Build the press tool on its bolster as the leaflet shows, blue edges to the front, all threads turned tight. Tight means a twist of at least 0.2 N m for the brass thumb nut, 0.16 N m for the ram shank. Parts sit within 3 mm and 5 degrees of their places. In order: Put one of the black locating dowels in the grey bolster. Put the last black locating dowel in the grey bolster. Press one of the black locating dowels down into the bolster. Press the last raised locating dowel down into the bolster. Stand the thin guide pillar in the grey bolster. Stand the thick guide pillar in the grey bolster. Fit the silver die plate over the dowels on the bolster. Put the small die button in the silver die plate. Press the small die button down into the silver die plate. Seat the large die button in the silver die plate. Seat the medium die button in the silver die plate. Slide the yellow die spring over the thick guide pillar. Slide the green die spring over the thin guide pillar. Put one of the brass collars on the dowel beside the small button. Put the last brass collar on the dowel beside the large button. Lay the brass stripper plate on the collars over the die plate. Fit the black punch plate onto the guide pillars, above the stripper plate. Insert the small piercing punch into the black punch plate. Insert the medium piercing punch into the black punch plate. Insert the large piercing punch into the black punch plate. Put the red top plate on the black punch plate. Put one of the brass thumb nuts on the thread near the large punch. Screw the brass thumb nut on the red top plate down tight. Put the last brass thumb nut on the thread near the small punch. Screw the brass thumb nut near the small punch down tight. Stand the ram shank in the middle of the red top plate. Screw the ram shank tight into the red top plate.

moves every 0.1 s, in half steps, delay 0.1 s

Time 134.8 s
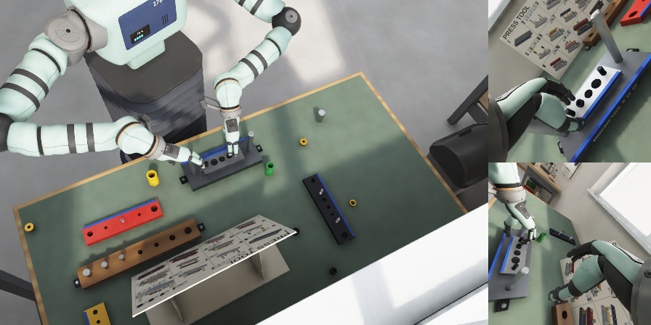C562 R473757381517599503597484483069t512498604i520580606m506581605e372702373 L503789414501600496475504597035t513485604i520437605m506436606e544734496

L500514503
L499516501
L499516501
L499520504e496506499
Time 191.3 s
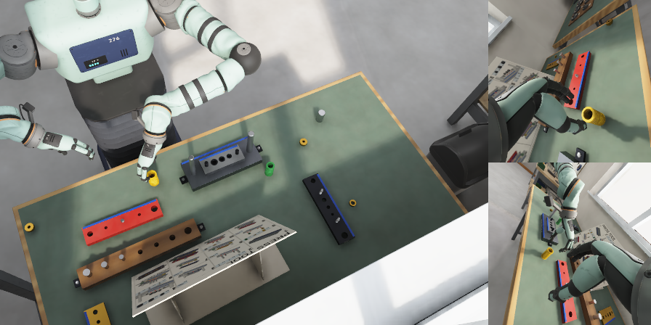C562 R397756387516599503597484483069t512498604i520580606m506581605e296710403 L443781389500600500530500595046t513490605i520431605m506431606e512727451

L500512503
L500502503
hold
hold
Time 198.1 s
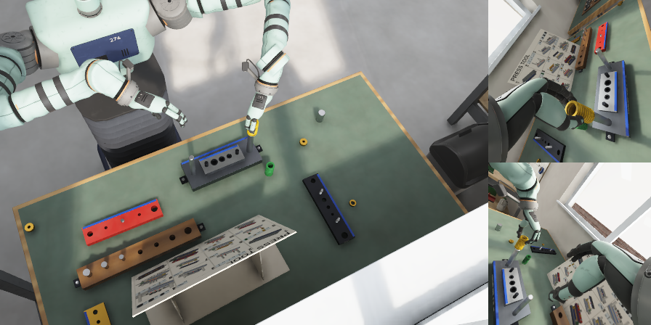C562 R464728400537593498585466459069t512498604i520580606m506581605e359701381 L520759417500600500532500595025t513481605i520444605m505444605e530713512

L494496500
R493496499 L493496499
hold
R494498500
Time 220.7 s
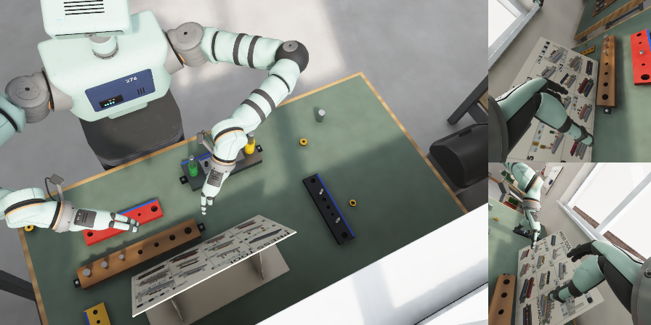C562 R441728327537593507592465481069t512498604i520580606m506581605e337716348 L491758358498600501532500595061t513510603i513411604m505463563e542711440

L562516533500488500500t500488496i500516490
L585526540500484500500t500487489i500514487
L598530543499480499500t500488487i500510489
L602530542499478499500t500489490i501510495
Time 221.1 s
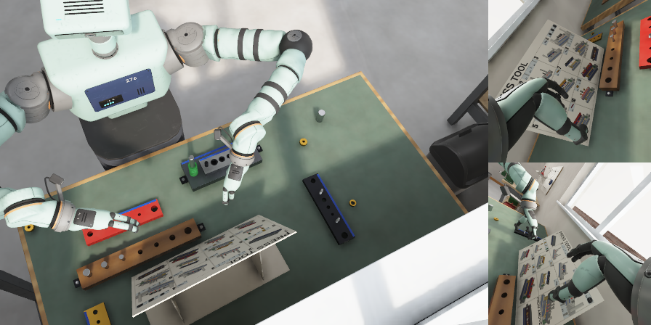C562 R441728327537593507592465481069t512498604i520580606m506581605e336716348 L504762364498600501523500597039t513497600i513429596m505463563e546713451

L603530540501478499500t500490495i500503499
L603530537501480499500t500497498i501504500
L603530532501480499500t500497500i500500501
L605532529501478499500t500499500i500503500m500500499
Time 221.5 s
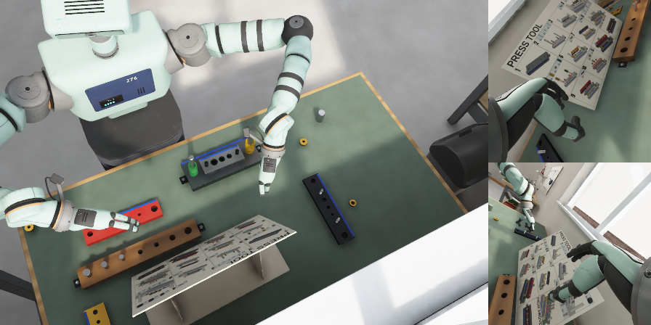C562 R441728327537593507592465481069t512498604i520580606m506581605e337716348 L527770373498600500507500600023t513485590i513436591m505463563e548715467

L606532525499478499500t501500500i500502500m501500500
L608530520499480499500t500501500m501500500
L607530515500480497500t500497500i501504499m500500499e501508499
L607530506500478497500t499500500i500501500m499500500
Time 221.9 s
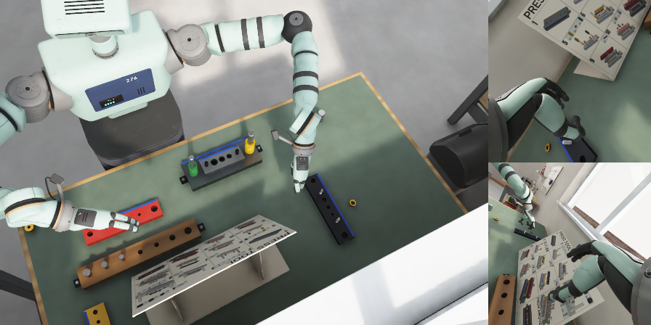C562 R441728327537593507592465481069t512498604i520580606m506581605e337716348 L551778378498600500491500600022t514485591i514438592m506463562e548717473

L607528496500478497500t500497499i500503499m500500499
L608528489501480499500t500499500i499498500m500500501
L605530483500480500500i500498500
L604530482500478497500
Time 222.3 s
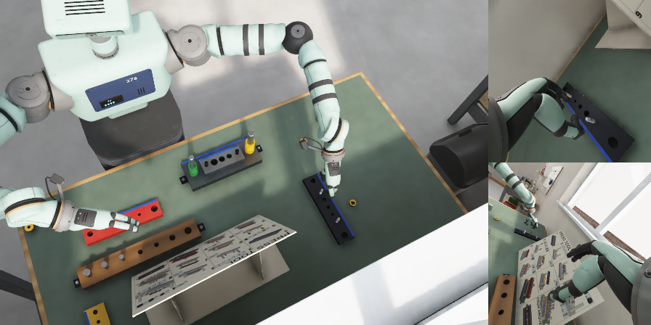C562 R441728327537593507592465481069t512498604i520580606m506581605e337716347 L579786378499600500474499596019t513483590i514440591m505463562e549721468

L598528483498480496500
L587530483500482497500
L559538488500484497500
L531546492500488497500
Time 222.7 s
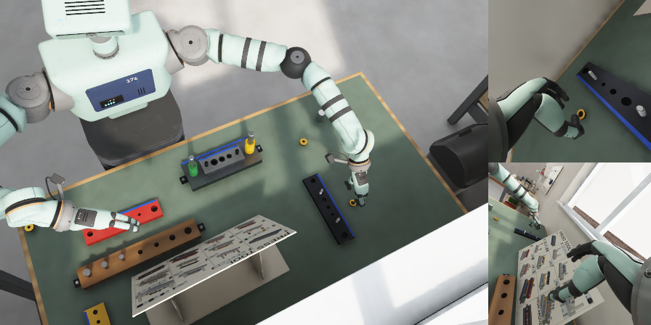C562 R442728327537593507592465481069t512498604i520580606m506581605e337716348 L600794375499600501460499592019t513483591i514439591m505463563e549732454

L510538495499492499500
L500526497
L496510499
hold
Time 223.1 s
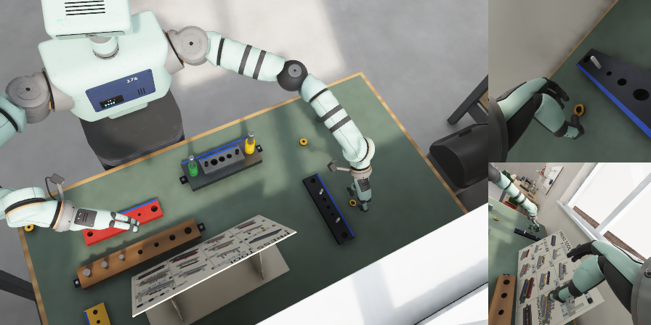C562 R441728327537593507592465481069t512498604i520580606m506581605e336716348 L603802374499600500456500590019t513483591i514439591m505463563e547739448

hold
hold
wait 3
L494496500
hold
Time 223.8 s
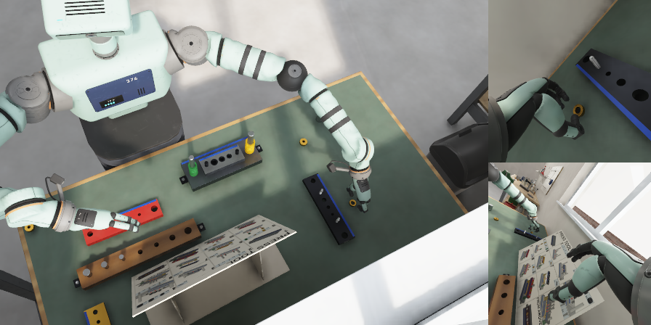C562 R441728327537593507592465481069t512498604i520580606m506581605e337716348 L603802374500600500456500590019t513483591i514439591m505463563e547739448

hold
hold
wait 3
L497506503
L497518503500500497500
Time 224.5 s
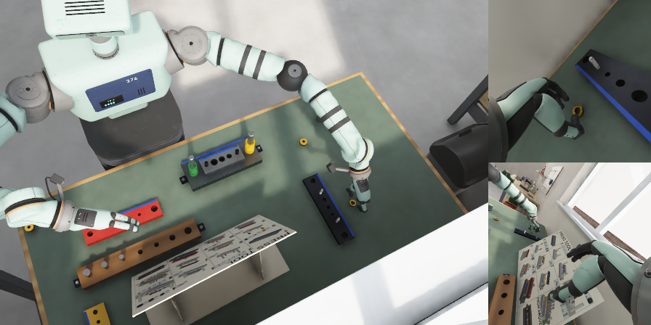C562 R441728327537593507592465481069t512498604i520580606m506581605e337716348 L603802373500600500456500590019t513483591i514439591m505463563e547739448

L496520502
L496516502
L496508502
hold
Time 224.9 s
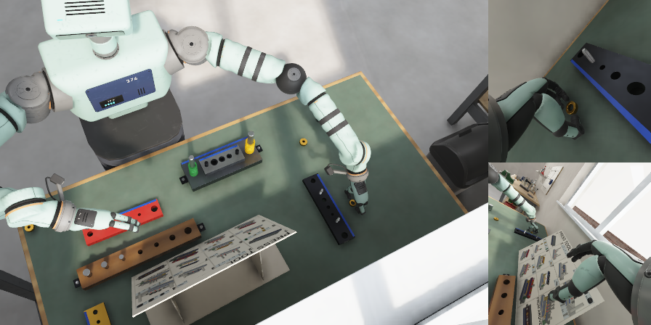C562 R441728327537593507592465481069t512498604i520580606m506581605e337716348 L603807374501600500456500590019t513483591i514439591m505463563e547742448

hold
Lt501495500i500504501
hold
Li500505500
Li501505500
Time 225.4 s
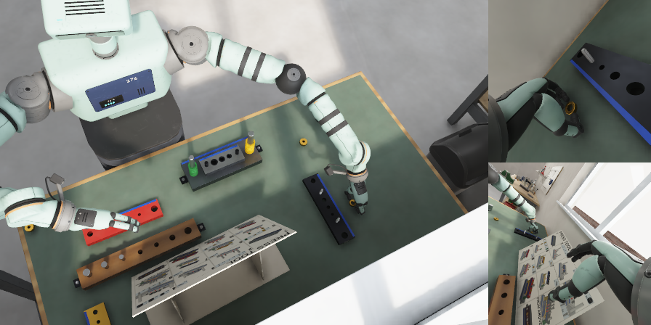C562 R441728327537593507592465481069t512498604i520580606m506581605e337716348 L602807373501600500456500590015t514480591i514441592m505463563e546742447

L497498503t500499500i500505500
Lt500498500i500505500
Lt500499500i500500501
Lt500499499i500501499m500500499
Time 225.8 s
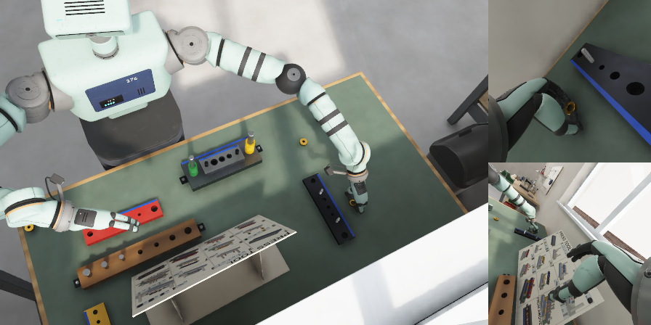C562 R441728327537593507592465481069t512498604i520580606m506581605e337716348 L602807373501600500456500590011t514478591i515446592m505463563e546742447

Lt500498498i500503498m500500497
hold
Lt501497499i501504499m500500497
Lm500500497
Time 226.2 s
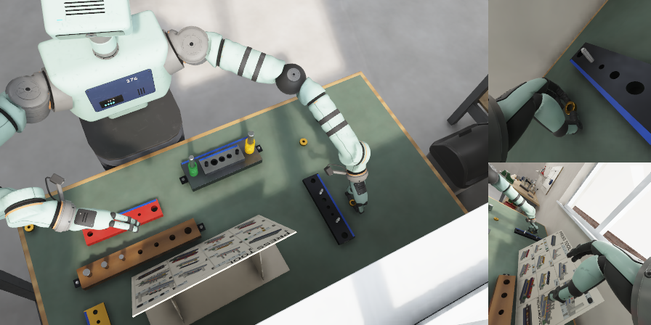C562 R441728327537593507592465481069t512498604i520580606m506581605e337716348 L602807374501600500456500590010t514477590i515446591m505463560e546742447

hold
Lm500500497
hold
R503502508500498500500 L496486502500504500500
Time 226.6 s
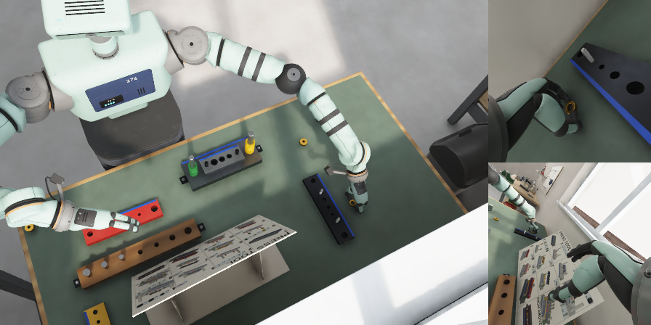C562 R441728328537593507592465481069t512498604i520580606m506581605e337716348 L602807374501600500456500590009t515476590i515446591m505463557e546742447

R513508522500496500500 L496466502500512500500t500498499m500499498
R525518544500492500500 L485444508500526500500e506474511
R541532568500488500500 L464428516500544500500
R550540582500486500500 L436434527500558500500
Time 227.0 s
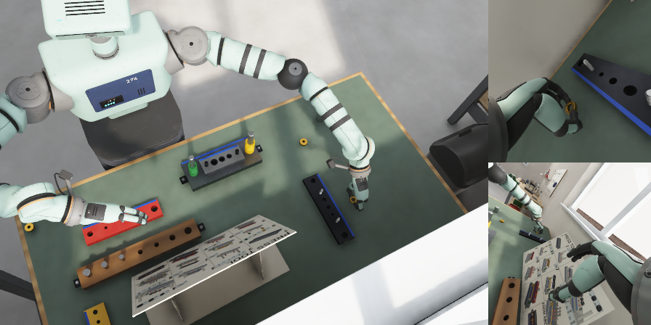C562 R446731334536593509593465485069t512498604i520580606m506581605e338717347 L600799374501600500470500595010t515476590i515446591m505462554e547739450

R556542587500484500500 L409454540500568500500
R558542588500482500500 L391472548501572501500
R556544587500484500500 L385480548501574501500
R550540579500486500500 L383484548501576501500
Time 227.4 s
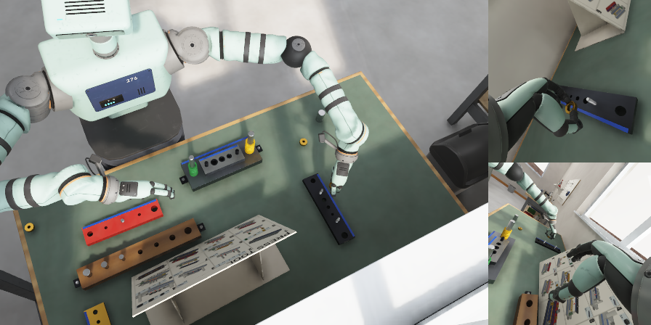C562 R459742354534593513594466497069t512498604i520580606m506581605e348720343 L580790383502600500520500598010t515476590i515446591m505462554e550732465

R544534568501486499500 L381484547502576504500e498482533
R533526553500490497500 L381484547502576504500e497482524
R519516536499494499500 L380484549501576501500e498488517
R507506519500496500500 L381482550501576501500e498488511
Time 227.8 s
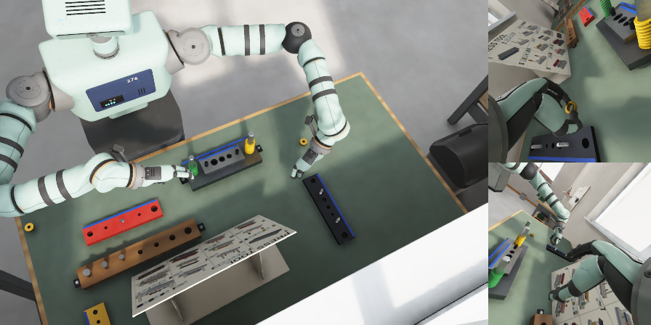C562 R468749367533593516594465505069t512498604i520580606m506581605e360724340 L555788393502600500570499571010t515476590i515446591m505462554e549728474

L381482550503576503500
L381486550503576503500
R497498500 L381486550503576503500
L389486544503570503500
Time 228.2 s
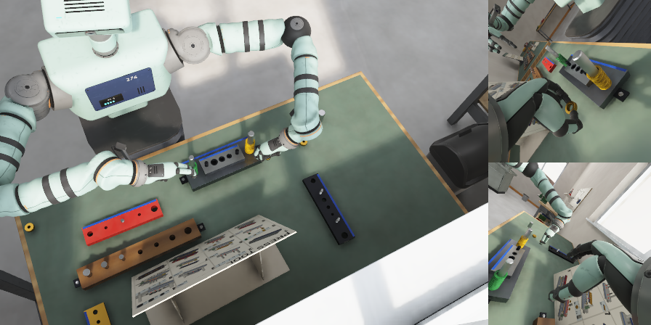C562 R469750369533593517594466506069t512498604i520580606m506581605e362724340 L529785404502600499598499521010t515476590i515446591m505462554e549725477

L402490539501562501500
L424504532501552501500
L452524521501542501500
L474534512501530501500
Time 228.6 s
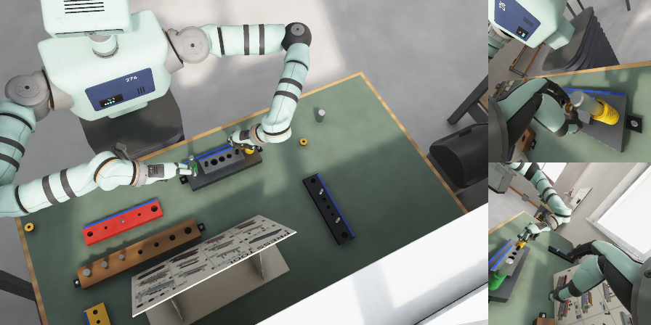C562 R469750369533593517594466506069t512498604i520580606m506581605e363724340 L511785411501600500597499477010t515476590i515446591m505462554e549727473

L489530506
L497520503
L499506501500500500500
L496498502
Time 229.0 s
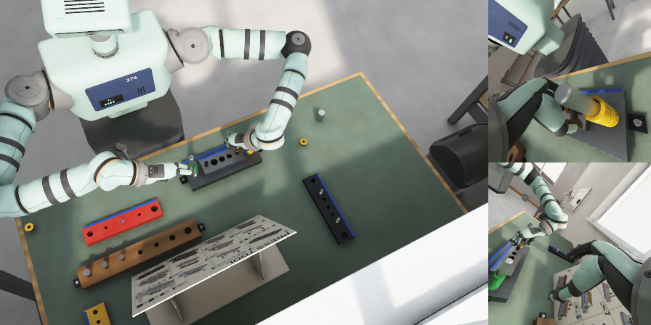C562 R469750369533593516594466506069t512498604i520580606m506581605e363724340 L509791412501600500595499468010t515476590i515446591m505462554e550732469

hold
hold
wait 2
R497498500 L500496500
hold
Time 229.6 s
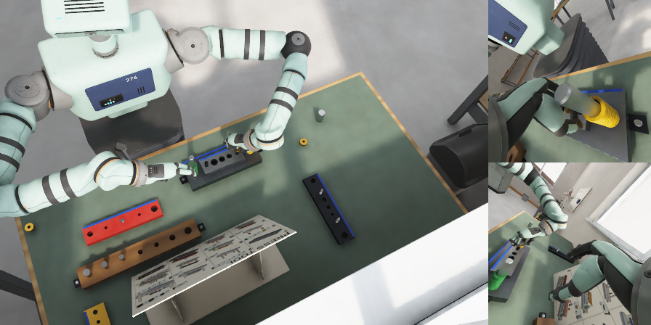C562 R469750369533593516594466506069t512498604i520580606m506581605e363724340 L509791412501600500595499468010t515476590i515446591m505462554e550732469

L499498501
hold
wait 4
L497496500499500504500
L497496500496500507500
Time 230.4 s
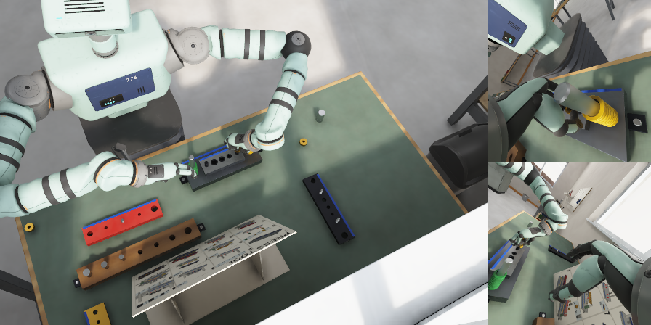C562 R469750369533593516594466506069t512498604i520580606m506581605e362725340 L509791412501600500595499468010t515476590i515446591m505462554e550732469

L497496503
hold
L497500500
L497504500
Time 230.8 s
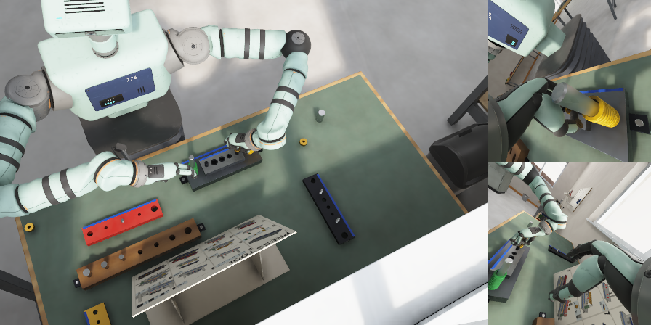C562 R469750369533593516594466506069t512498604i520580606m506581605e362725340 L509791412497600499595502468010t515476590i515446591m505462554e550732470

L499506501
L499504501
hold
hold
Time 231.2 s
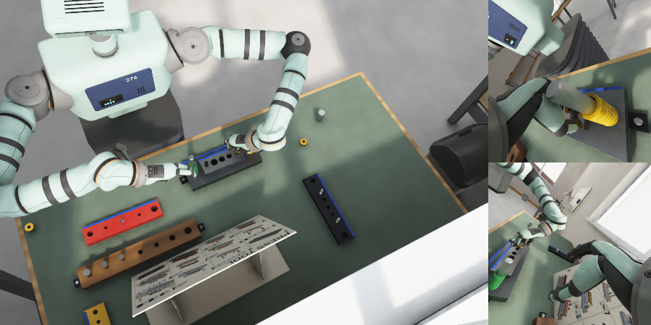C562 R469750369533593516594466506069t512498604i520580606m506581605e362725340 L509793412497600499595502468010t515476590i515446591m505462554e550733470

hold
hold
hold
L497504503504500498500
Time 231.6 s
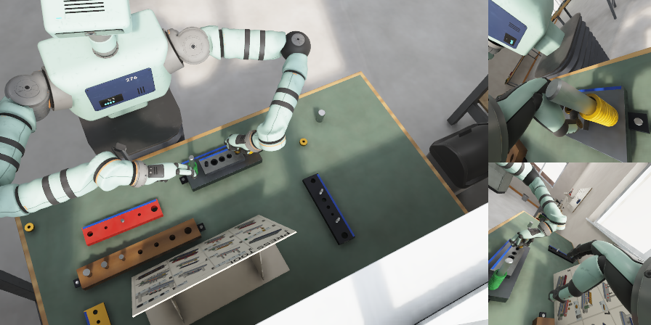C562 R469750369533593516594466506069t512498604i520580606m506581605e362725340 L509793412497600499595502468010t515476590i515446591m505462554e550733470

L496508502508500497500
L497510500510500498500
L497512500510500498500
L497512503508500497500
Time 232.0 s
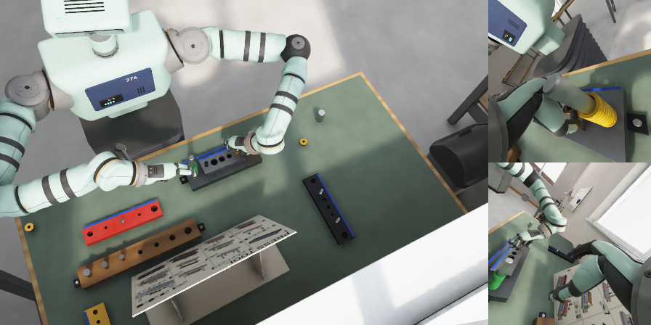C562 R469750369533593516594466506069t512498604i520580606m506581605e363725340 L509794412499600503595502468009t515476590i515446591m505462554e550734468

L497508503507500495500
hold
hold
L499498501
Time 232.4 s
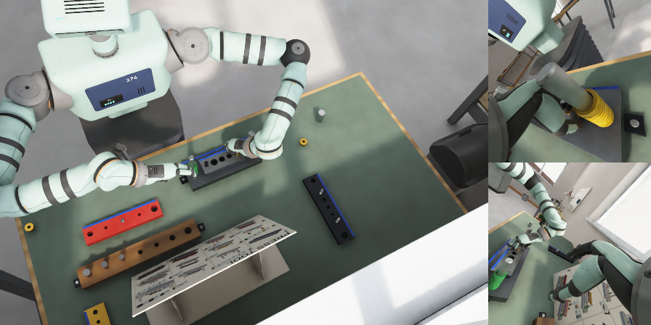C562 R469750369533593516594466506069t512498604i520580606m506581605e362724340 L509797412501600509595502468009t515476590i515446591m505462554e549736465

hold
Lt500499500
hold
Lm500500501
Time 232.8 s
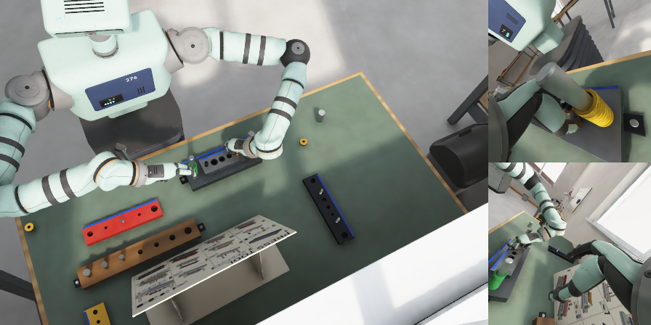C562 R469750369533593516594466506069t512498604i520580606m506581605e362724340 L509797412501600509595502468009t515476590i515446591m505462554e549736465

hold
hold
hold
hold
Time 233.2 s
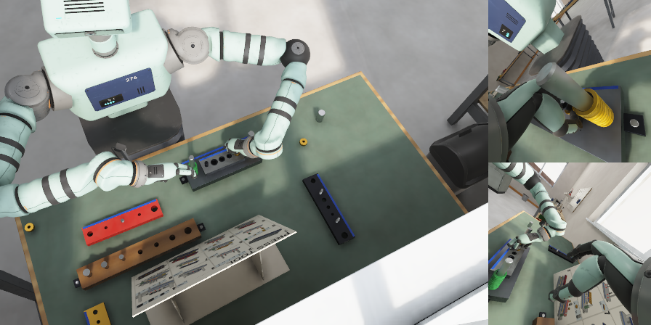C562 R469750369533593516594466506069t512498604i520580606m506581605e362725340 L509797412501600509595502468010t515476590i515446591m505462555e549736465

hold
Li500502499
Lt501500500i500501500
Lt500501500i500499500
Lt500502500i500498500
Lt499503500i500498500
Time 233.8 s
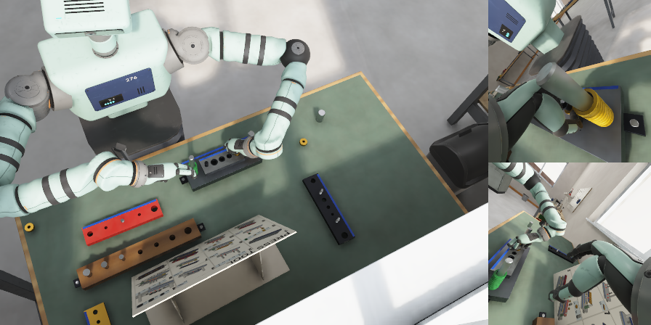C562 R469750369533593516594466506069t512498604i520580606m506581605e362725340 L509797412501600509595502468010t515477590i515445592m505462555e549736465

Lt500504500i500497500
Lt499506501i499494500m500501503
L497498500t499506501i499493500m500501504
Li499494500m500500505
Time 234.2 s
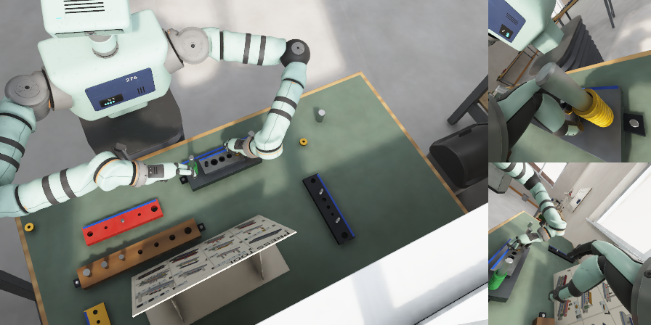C562 R469750369533593516594466506069t512498604i520580606m506581605e362725340 L509797412501600509595502468016t514481590i515442591m505463556e549736465

Lt499504500i499499500m500500502
L499488501i500501500m500500503
L499472501i500502500m500500503
L504450493500492500500t500498500m500500503
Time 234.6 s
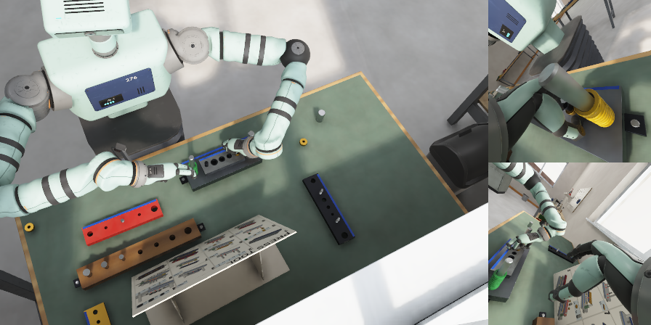C562 R469750368533593517594466506069t512498604i520580606m506581605e363725340 L509796412501600509595502468023t513485590i514438591m505463560e549736465

L512432481500478500500t500497500
L519430469500458500500
L524440460500436500500e499462523
L526446459500422500500e496460531
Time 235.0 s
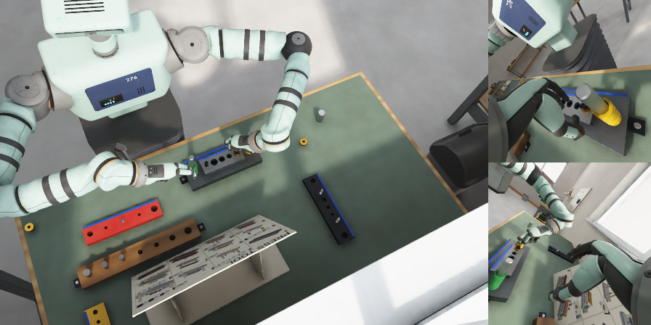C562 R469750369533593516594466506069t512498604i520580606m506581605e362724340 L511785409500600509598502480020t513484590i514439591m505463563e550729467

L527448457499418501500
L526446459499418501500
L524448460500420500500
L526448459499420499500
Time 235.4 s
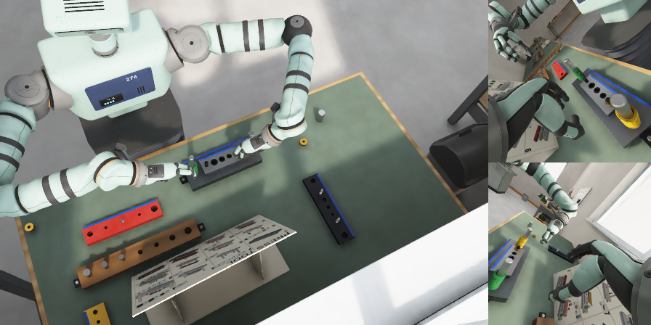C562 R469750369533593516594466506069t512498604i520580606m506581605e362724340 L518772398494600507589502546020t513483590i514439591m505463563e548720475

L526448459499418499500
L523450462497424500500
L519458466497434500500
L514468475499450499500
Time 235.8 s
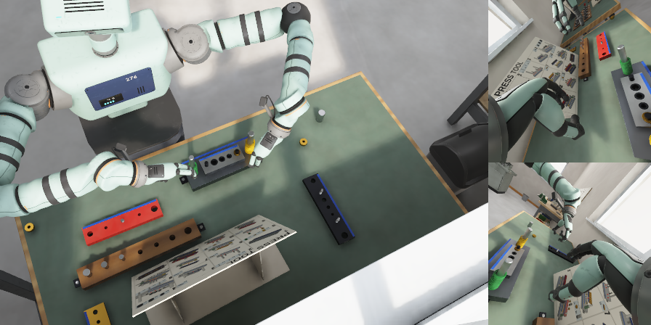C562 R469750369533593516594466506069t512498604i520580606m506581605e362724340 L524761389491600502546502589020t513483590i514439591m505463563e547714480

L509476484499466499500
L502486491500482500500
L499494499500494500500
L497496500
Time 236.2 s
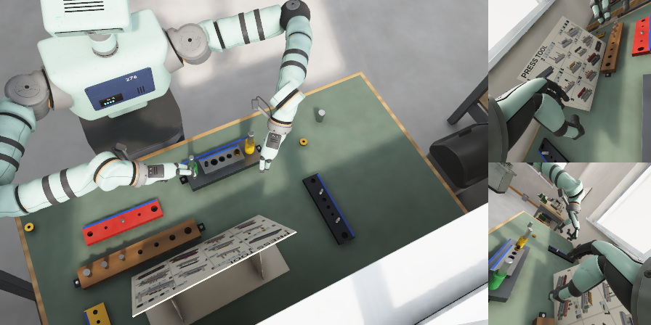C562 R469750369533593516594466506069t512498604i520580606m506581605e362724340 L526756384491600499520502598020t513483590i514439591m505463563e546713480

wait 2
Ri499500500m500499500
Rt500498500i497503500m499488498
Rt500495500i495506499m498467485
Rt500492499i494507498m499462469
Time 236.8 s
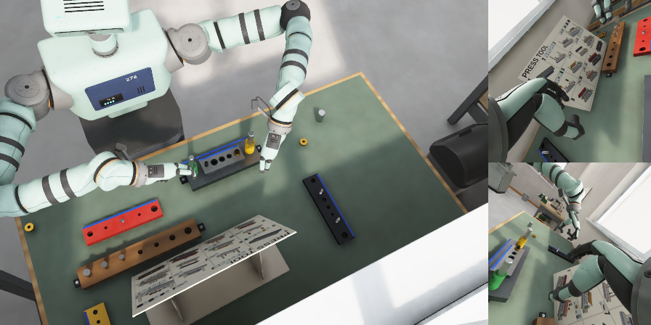C562 R469750369533593516594466506068t512498604i519581606m505577605e362724340 L526756384491600499519503598020t513483590i514439591m505463563e546713480

Ri495506499m501471465
Rm501487475
Rm501496489
Rm500498494
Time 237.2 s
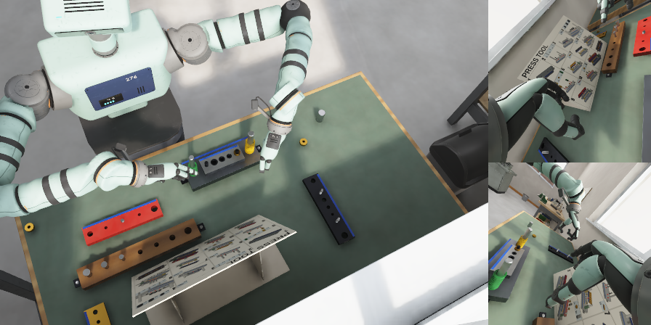C562 R469750369533593516594466506060t512490603i513590604m505537569e362724340 L526756384491600499520503598020t513483590i514439591m505463563e546713480

Rt500499500m500500496
R496496502e501500499 L497496503e500502497
R496494502e501502496 L497494503e500506497
Re504506496 Le500514497
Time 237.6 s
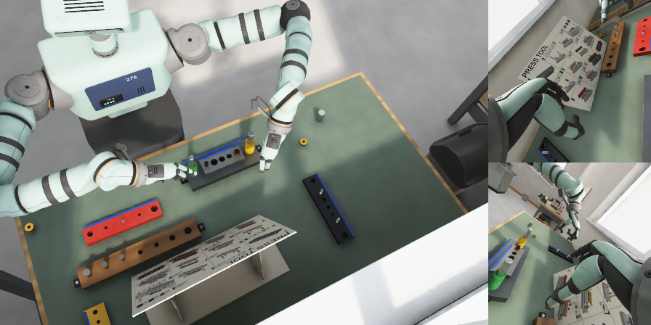C562 R469750369533593516594466506060t512490603i513588604m505536563e362724340 L526756384491600499520503598020t513483590i514439591m505463563e546712480

R499494501e505510494 Le501520496
Re505514491 Le501524496
Re505516491 Le501528496
Re506518490 Le502532494
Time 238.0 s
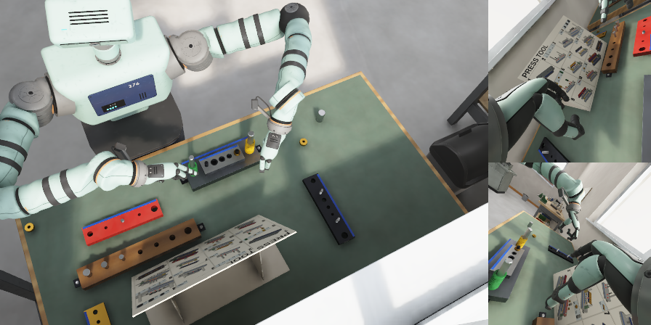C562 R469750369533593517594466506060t512489603i513588604m505537563e363726338 L527756384491600499520502598020t513483590i514439591m505463563e546716480

Re506518490 Le502532494
Re506520490 Le502534491
R497496503e505518491 Le502530491
R497498500e505516494 L497496500e502524491
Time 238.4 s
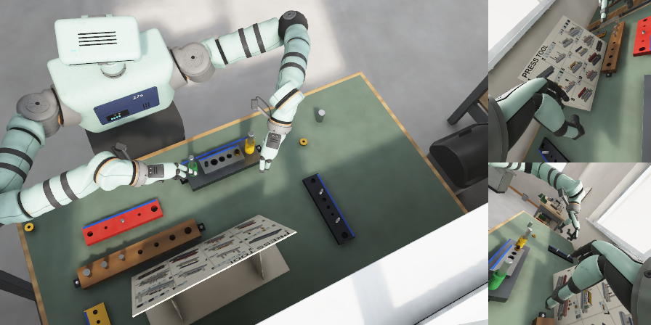C562 R469749369533593516594466506060t512489603i513588604m505537563e364730336 L527756384491600499519502598020t513483590i514439591m505463563e546723479

R497498500e504512496 L496498502e502518491
hold
hold
R497498503 L499498501
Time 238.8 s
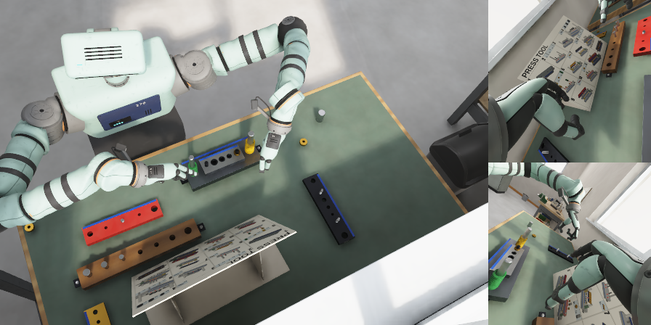C562 R469750368533593516594466506060t512489603i513588604m505537563e365732335 L526756384491600499519503598020t513483590i514439591m505463563e546727478

hold
hold
R496500499t500502501i500499501
R482506490499504501500t500508501i500494501
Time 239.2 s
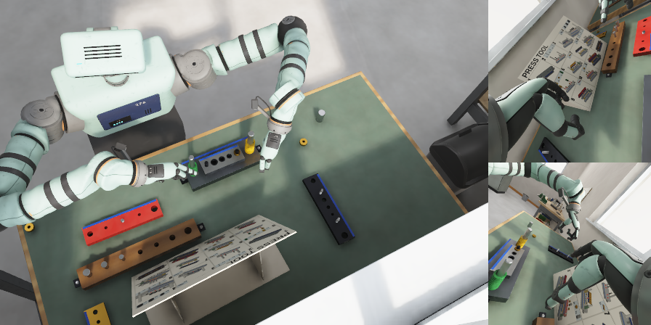C562 R469750369533593516594466506060t512489603i513588604m505537563e365732335 L527756384491600499519503598020t513483590i514439591m505463563e546727478

R464512474497508503500t501510499i500488495
R440522453498514506500t500511493i500487490
R421532436498518509500t500512487i500489486
R415538425498520509500t500510488i500491491
